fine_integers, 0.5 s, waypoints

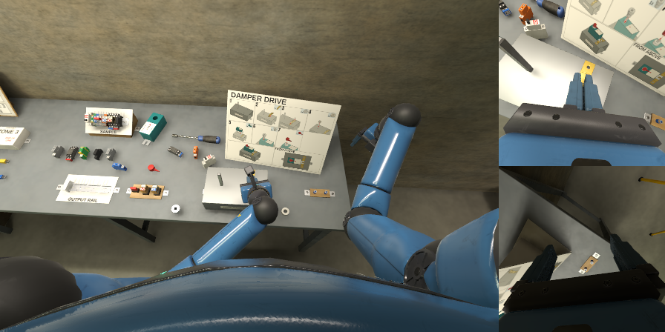R 524 -446 178, 12 -2 -99, -79 -61 -9, 94. L 451 -26 133, 72 12 -68, 15 -99 -1, 7. Base. Camera 96 -4 880, 48 -2 -87, -4 -100 0
52388,-44596,17785,-27757,13741,-1838,9400,45065,-2594,13308,-28104,-2044,-12246,658,0,0,0

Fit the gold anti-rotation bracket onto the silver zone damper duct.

52347,-44560,17902,-27759,13742,-1825,9400,45065,-2594,12508,-28104,-2037,-12259,32,-5,3,0
